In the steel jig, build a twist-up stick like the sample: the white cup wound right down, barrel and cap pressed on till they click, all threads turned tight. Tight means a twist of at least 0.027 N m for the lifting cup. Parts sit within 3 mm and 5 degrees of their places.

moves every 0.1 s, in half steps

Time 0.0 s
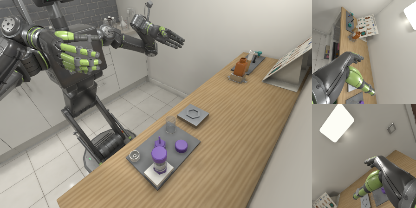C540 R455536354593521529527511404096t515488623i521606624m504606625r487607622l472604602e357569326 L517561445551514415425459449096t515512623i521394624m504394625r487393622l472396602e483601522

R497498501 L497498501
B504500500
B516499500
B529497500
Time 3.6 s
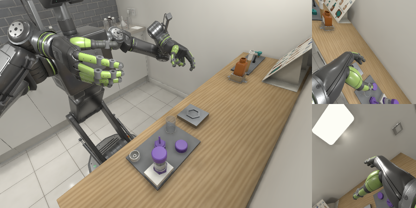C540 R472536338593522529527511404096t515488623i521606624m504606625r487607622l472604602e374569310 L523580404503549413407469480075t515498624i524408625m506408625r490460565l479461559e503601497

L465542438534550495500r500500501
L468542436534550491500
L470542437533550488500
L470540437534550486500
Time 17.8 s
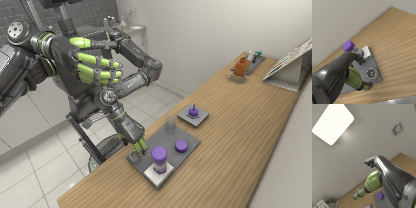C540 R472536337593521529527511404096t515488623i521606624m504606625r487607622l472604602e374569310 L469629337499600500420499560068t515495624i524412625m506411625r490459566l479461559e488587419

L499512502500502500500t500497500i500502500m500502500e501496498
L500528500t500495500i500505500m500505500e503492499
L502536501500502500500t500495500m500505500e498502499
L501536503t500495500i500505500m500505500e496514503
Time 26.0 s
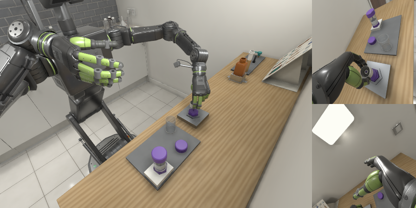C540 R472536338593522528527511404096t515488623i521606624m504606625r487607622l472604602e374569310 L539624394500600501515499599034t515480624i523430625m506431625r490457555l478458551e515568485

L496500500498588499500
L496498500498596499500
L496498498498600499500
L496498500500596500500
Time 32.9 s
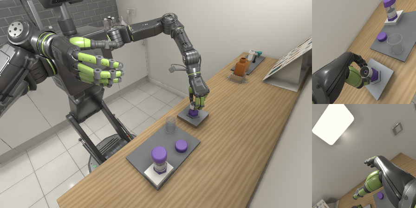C540 R472536338593522529527511404096t515488623i521606624m504606625r487607622l472604602e374569310 L539625394500600501475499597034t516480624i524430626m507430625r490458557l478459551e514555487

L499502502499564502500i499505499r499499499e506572501
Re497498501 L497500501499566502500e506570485
L497500501500578500500e503566465
L497502501500592500500
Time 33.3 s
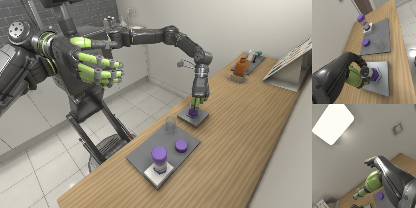C540 R472536338593522529527511404096t515488623i521606624m504606625r487607622l472604602e374569310 L539626394500600501529499596034t516480624i523430626m507430625r490458556l478459551e515569484

L496502503500600500500
L497500501498604499500
L497500501499594502500
L496500503502574501500
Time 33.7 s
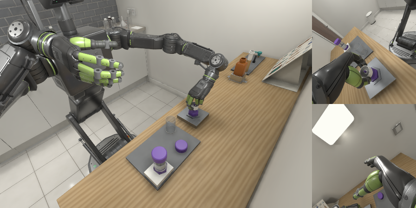C540 R472536338593522529527511404096t515488623i521606624m504606625r487607622l472604602e374569310 L539626394499600499584501554034t517479625i523430626m507430625r490458556l478459551e514574463

L496498503501548498500e487490425
L498498504501522498500
hold
L498498504
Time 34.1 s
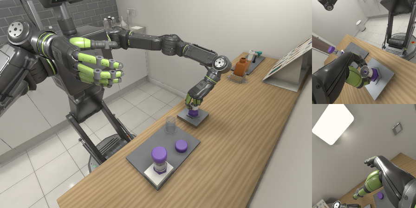C540 R472536338593521529527511404096t515488623i521606624m504606625r487607622l472604602e374569310 L539626395500600500592501540034t516479625i523430626m507430625r490458556l478459551e513573455

Lt499488497i500506498r500499500
Lt499489498
Lt500495499i500503499m500502499
L499498502501498498500t501500500i499499500m500499500r500501500
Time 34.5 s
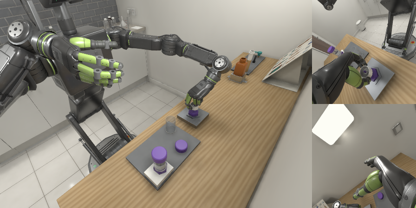C540 R472536338593522529527511404096t515488623i521606624m504606625r487607622l472604602e374569310 L539626394500600500592500540035t516480624i524430625m507429625r490457556l478459551e513573455

L499498502500492500500t501502500i499497501m500498500
L499498502500482500500t501504500i499495500m500496500
L499498502500464500500t500508500i500491500m500491500r500501502l500501501
L499496502500440500500t499505500r500501506l500501503e514496575
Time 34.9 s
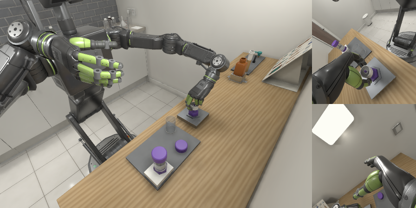C540 R472536337593521529527511404096t515488623i521606624m504606625r487607622l472604602e374569310 L539626394500600500581500558049t516486624i523422626m507422626r490459557l478459552e514573460

L500498504501420498500i501496500m500496500l501503504
L497498505501408498500l501501505
L497494501498406499500r500500502
L498496499498412499500r500500502l500499503e497474566
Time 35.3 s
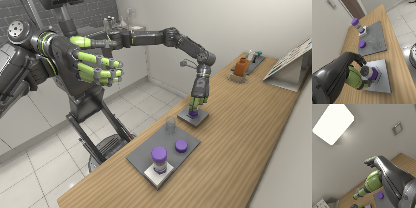C540 R472536338593522529527511404096t515488623i521606624m504606625r487607622l472604602e374569310 L539626395501600501526499596052t516487624i524420626m507420626r490459563l479461557e515571481

L498498499500418500500r500500502l500500502
Re500502500 L498498499500426500500r500500502l500500502e495462531
L496500500500432500500i500501500r500500502
L497496501498432499500
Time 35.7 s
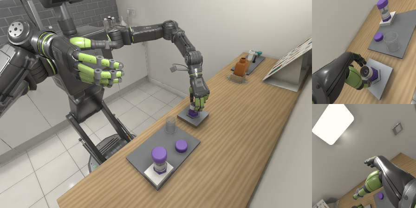C540 R472536338593522529527511404096t515488623i521606624m504606625r487607622l472604602e374569310 L539626394500600501472499596052t515487624i524420626m507420626r490459565l478461559e514563489

L497498501500434500500r500501501e499470493
L499496502500434500500
L499496502500432500500
L500496500501420498500
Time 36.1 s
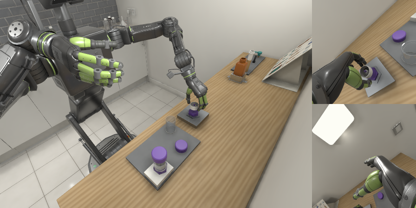C540 R472536338593522529527511404096t515488623i521606624m504606625r487607622l472604602e374569310 L539626395499600500429499570052t515487624i524420626m507420626r490460566l478461559e514559487

L500498500501410498500
L498498499501404498500e505496430
L497498501501400498500
L499498502501400498500e497500408
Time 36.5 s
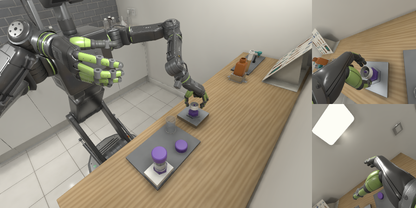C540 R472536338593521529527511404096t515488623i521606624m504606625r487607622l472604602e374569310 L539626395500600500400500505052t515487624i524420626m507420626r490460566l478461559e515559473

L496498503502400501500
L496496503502400501500
L496498503502400501500e483520412
L496500503502400501500e478514414
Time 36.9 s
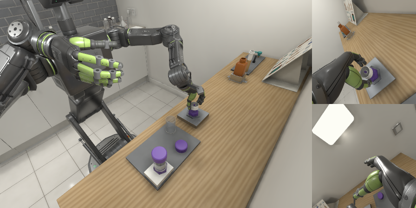C540 R472536338593521529527511404096t515488623i521606624m504606625r487607622l472604602e374569310 L539626395500600500424499435052t515487624i524420626m507420626r490460566l478461559e513561455

L495498502503404499500e471496417
L495498502501418498500e473492431
L497494501498438499500e478492448
L498498504500464500500
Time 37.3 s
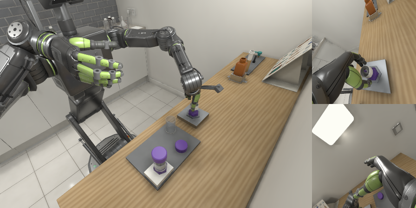C540 R472536337593522529527511404096t515488623i521606624m504606625r487607622l472604602e374569310 L538626395500600500471500404052t515487624i524420626m507420626r490460566l478461559e508560441

hold
hold
hold
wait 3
L501498503
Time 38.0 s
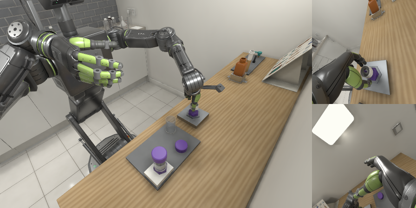C540 R472536337593521529527511404096t515488623i521606624m504606625r487607622l472604602e375569310 L538626395500600500472500404052t515487624i524420626m507420626r490460566l478461559e507560440

hold
hold
hold
L498500504t500495500i500505500m500505500
L498500504500502500500
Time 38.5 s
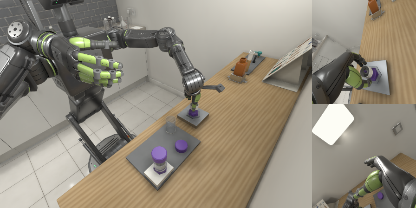C540 R472536337593521529527511404096t515488623i521606624m504606625r487607622l472604602e375569310 L539626395500600500472500404047t516485624i524423626m507423626r490460566l478461559e507561440

L500498504500504500500t499495500i500506500m500506500
L500498504500508500500t499496500i500506500m500506500
L499500502498524499500t500496500i500506500m500506500
L501500503497544501500t500496500i500506500m500506500e510480523
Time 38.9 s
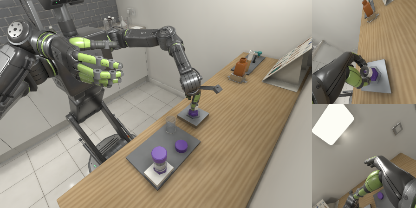C540 R472536337593521529527511404096t515488623i521606624m504606625r487607622l472604602e375569310 L539626395500600500459500409036t515481625i524429626m507429626r490460566l478461559e508560442

L501500503499572502500t500498499i500502499m500501499
L502500501500594500500t501493499i499503499m500502499r500500499l501500499
L501502503500602500500t501488498i499504499m500504498r500500497l501500497e519474571
L501500503499604502500t501488498i499505499
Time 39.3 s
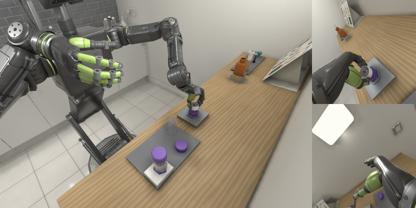C540 R472536337593521529527511404096t515488623i521606624m504606625r487607622l472604602e374569310 L539627395500600500409500458035t515480624i524430625m507430625r490460564l479461557e512553454

L499500502499602502500t501488498i499506499m499506499r500500497l501500497e514484580
L500500500497602501500t501488498r500500497
L500502500497604501500r500500497l500500498e507498585
L499502502499602502500r500500497l500500498
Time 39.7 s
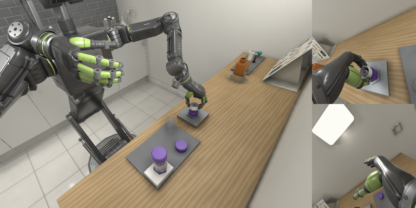C540 R472536338593521529527511404096t515488623i521606624m504606625r487607622l472604602e374569310 L539627394500600500406500534034t515480624i523431625m506430625r490460561l479460555e514551473

L499500502499592502500
L499502502499584502500t500488498r500499497l500499498e496498546
L499502502499576502500
L499500502499566502500e498498517
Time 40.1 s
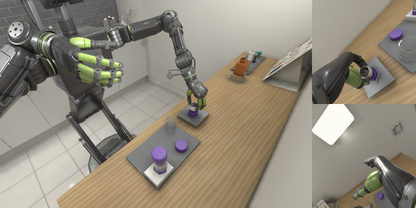C540 R472536338593522529527511404096t515488623i521606624m504606625r487607622l472604602e374569310 L539627394500600501444499583034t515480624i523431625m506430625r490460558l479460552e514551484

L499500502499558502500r500499499l500499499
L500500500499554502500e504536514
L500500500499558502500e506562514
L499500502500562500500r499499499l500499499e505570507
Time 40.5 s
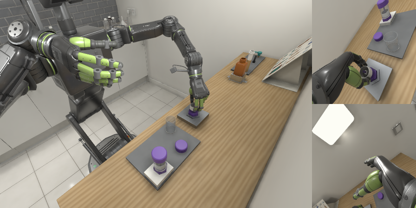C540 R472536338593522529527511404096t515488623i521606624m504606625r487607622l472604602e374569310 L539628394500600501484499599034t515480624i523431625m506430626r490459557l478459552e514558487

L499500502498564499500e505568491
L499500502498572499500e502568474
L496500503500586500500e502564449
L499500502500598500500
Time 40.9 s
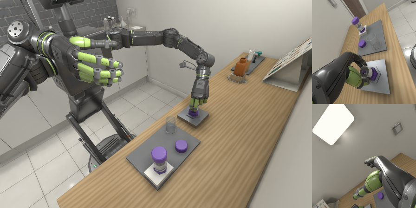C540 R472536338593522528527511404096t515488623i521606624m504606625r487607622l472604602e375569310 L539628394500600500550500587034t515480624i523431626m506430626r490458556l478458551e515574477

L497502501500604500500
L497500501498598499500
L497500501500580500500
L498498504501558498500e484488415
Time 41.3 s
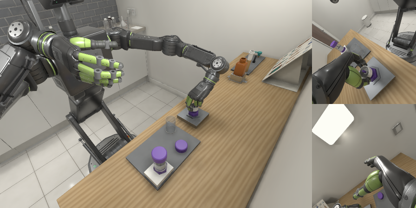C540 R472536338593522529527511404096t515488623i521606624m504606625r487607622l472604602e375569310 L539629394499600500588501547034t515480624i523431626m506430626r490458556l478458551e513575460

L498496504501528498500
L499496502501508498500
hold
hold
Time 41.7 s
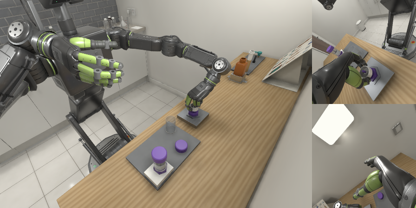C540 R472536338593522529527511404096t515488623i521606624m504606625r487607622l472604602e374569310 L539628395499600500592501540034t515480624i523431626m506430626r490458556l478458551e512574454

L499498502t500493499i500504499m500503499r500499500
L499498502501496498500t500499500i500501500m500501500r500499500
L499498502501488498500t500502500i500498500m500498500r500501500
L501498503500478500500t500504500i500496500m500496500r500501500
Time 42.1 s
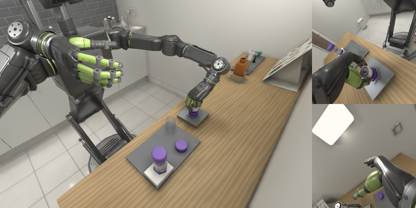C540 R472536337593521529527511404096t515488623i521606624m504606625r487607622l472604602e374569310 L539628394500600500588500548039t514482624i524428626m506428626r490459556l478458551e513574458

L501498503500454500500t500507500i500490500m500490500r500501501l500501501
L499498502501432498500r500501502l501503503e513496586
L498496504501414498500t501502500m500495500r500501506l501503504
L496496503500404500500i500499500l501501505
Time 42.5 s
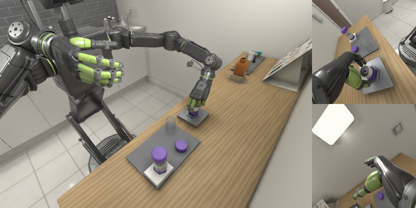C540 R472536338593522529527511404096t515488623i521606624m504606625r487607622l472604602e374569310 L539628395500600501552499585052t515487624i524420626m506420626r490460560l478461554e515573473

L497496501498408499500l500500503
L498498499498414499500r500500502l500500502e496466563
L498498499498420499500r500500502l500500502
L497496501500426500500r500500502
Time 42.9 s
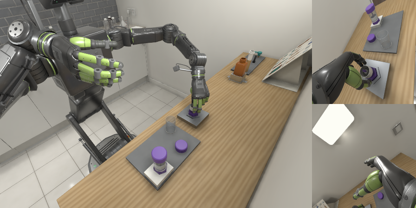C540 R472536338593522529527511404096t515488623i521606624m504606625r487607622l472604602e374569310 L539628395500600501491499600051t515486624i524420626m506420626r490460564l478461558e514567488

L497496501500432500500r500500502l501500502
L497498501500434500500r500500502
L497498501500434500500e501474489
L500498500500434500500
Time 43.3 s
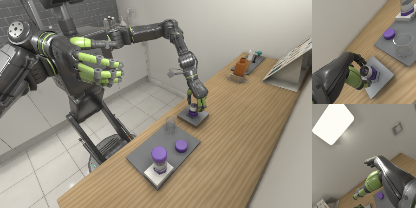C540 R472536338593522529527511404096t515488623i521606624m504606625r487607622l472604602e374569310 L539628395500600500445499584051t515486624i524420626m506420626r490460566l479461559e514562489

L500496500501424498500
L499498502501412498500
L498496499501406498500e506500438
L498498499501402498500
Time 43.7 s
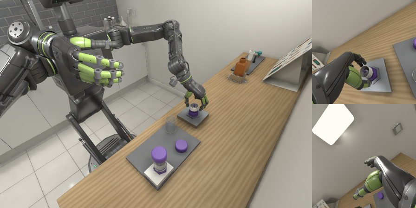C540 R472536338593522529527511404096t515488623i521606624m504606625r487607622l472604602e374569310 L539628395500600500405500532051t515486624i524420626m506420626r490460566l479461559e515561480

L499498502501400498500e499498411
L498498504503400499500
L496496503502400501500
L496498503502400501500
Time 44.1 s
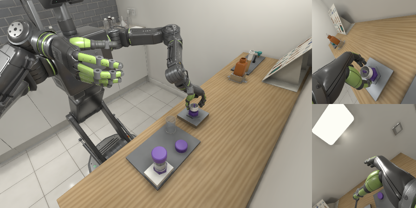C540 R472536338593522529527511404096t515488623i521606624m504606625r487607622l472604602e374569310 L539628395500600499409499459051t515486624i524420626m506420626r490460566l479461559e514563462

L496498503502398501500e480522415
Re498500499 L495498502503400499500e475504414
L496498503501410498500e472490424
Re500498500 L497496501501426498500e474486439
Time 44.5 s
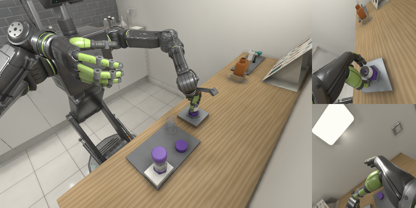C540 R472536337593521529527511404096t515488623i521606624m504606625r487607622l472604602e374569310 L539628395500600500464500407051t515486624i524420626m506420626r490460566l479461559e508563442

L499496502500452500500
L499498502500480500500e490500481
hold
L500498504500500500500
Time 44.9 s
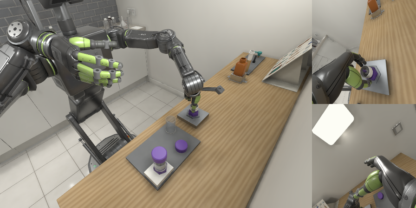C540 R472536338593521529527511404096t515488623i521606624m504606625r487607622l472604602e374569310 L539628395500600500472500404051t515486624i524420626m506420626r490460566l479461559e507563440

hold
Lt500495500i500505500m501506499
hold
L499498502498504499500t500495500i500506500m500506500
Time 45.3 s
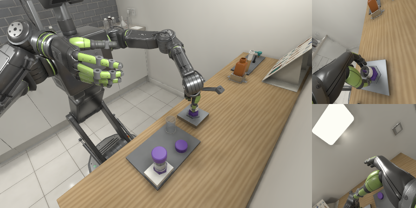C540 R472536337593521529527511404096t515488623i521606624m504606625r487607622l472604602e374569310 L539628395500600500472500404042t515482624i524425626m507425625r490460566l479461559e507563440

L500498504t500496500i500506500m500505500
L500498504500516500500t500496500i500506500m500505500
L501500503500534500500t500496500i500506500m500505500
L501500503500558500500t500501500i500501500m500502500e512478529
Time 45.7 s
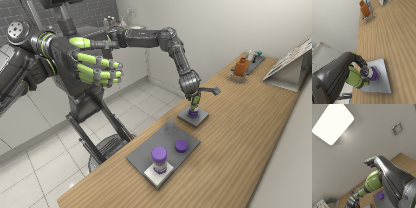C540 R472536337593521529527511404096t515488623i521606624m504606625r487607622l472604602e374569310 L539628395500600500454500411036t515481625i524430626m506430626r490460566l479461559e509562443

L501500503499584502500t500495499i500503499m500501499
L501500503499600502500t501490498i499504498m500503498r500500498l500500498
L502500501499604502500t501486497i499506498m500504498r500500497e519474576
L502500501499604502500t501488498i499506499m500505499r500500497l501500497
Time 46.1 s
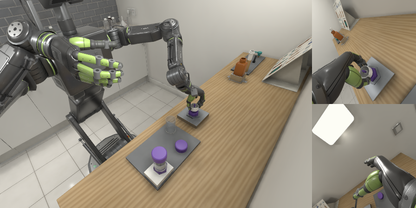C540 R472536338593521529527511404096t515488623i521606624m504606625r487607622l472604602e374569310 L539629395499600500406499466034t515479624i524430625m506430625r490460564l479461558e513555456

L499502502497604501500i499507499r500500497
L499502502497604501500r500500497l501499498e509496586
L500502500499602502500r500500497l500500498
L500500500500598500500e499498570
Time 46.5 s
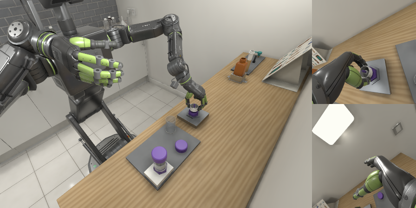C540 R472536338593521529527511404096t515488623i521606624m504606625r487607622l472604602e374569310 L539629394500600501414499551034t515480624i524431625m506430625r490460560l479461554e514554479

L497502501497590501500r500499497l500500498
L497502501499580502500e496494537
L499500502499570502500
L500500500499560502500r500499498l500499498
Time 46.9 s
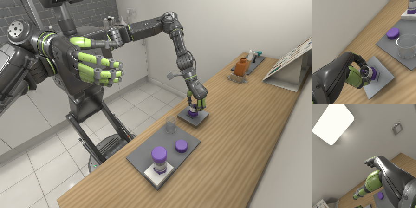C540 R472536338593521529527511404096t515488623i521606624m504606625r487607622l472604602e374569310 L539629394500600501448499586034t515480624i524431625m506430625r490459558l479460553e514553485

L500500500499556502500
L498500499500558500500e503544511
L497500501498562499500r499499499l500499499e505564507
Re504502502 L498500504497562501500e503570499
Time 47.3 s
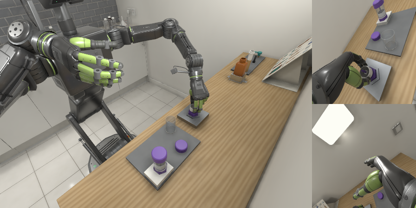C540 R472536338593522529527511404096t515488623i521606624m504606625r487607622l472604602e374569310 L539630394500600500490500599034t515480624i524431625m506430625r490458556l478459551e514561487

Re502502501 L497500501500566500500e502570483
L497500501500580500500e501572460
L497502501500592500500
L496502503499600502500
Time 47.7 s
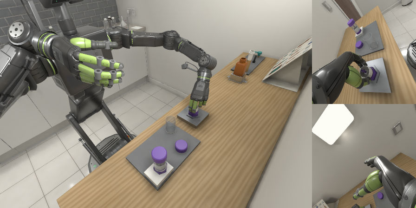C540 R472536338593522528527511404096t515488623i521606624m504606625r487607622l472604602e374569310 L539630394500600501549499587034t515480624i524431625m506430625r490458556l478458551e515575479

L499500502498604499500
L497500501498590499500
L499498502500570500500
L498498504501544498500
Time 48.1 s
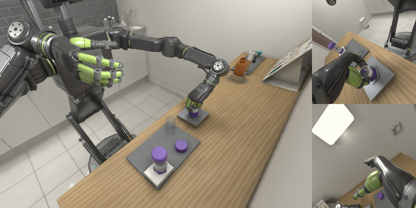C540 R472536338593522529527511404096t515488623i521606624m504606625r487607622l472604602e374569310 L539630394499600500590501543034t515480624i524431625m507430625r490458556l478458551e513576457

hold
hold
Lt501490498i499505499m500504499r500499500
L501496503501496498500t501496500i500502500m500502500
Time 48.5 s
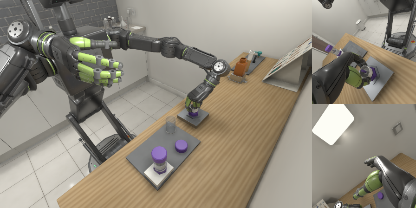C540 R472536338593521529527511404096t515488623i521606624m504606625r487607622l472604602e374569310 L539630395500600500591500541034t515480624i524430626m507430625r490457556l478458551e512576454

L501496503500488500500t500501500i500499500m500499500r500501500
L499496502500478500500t500503500i500497500m500497500r500501500
L499498502501454498500t500505500i500496500m500495500e514498559
L499498502501430498500t500507500i500490500m500491500r500501504l500501503
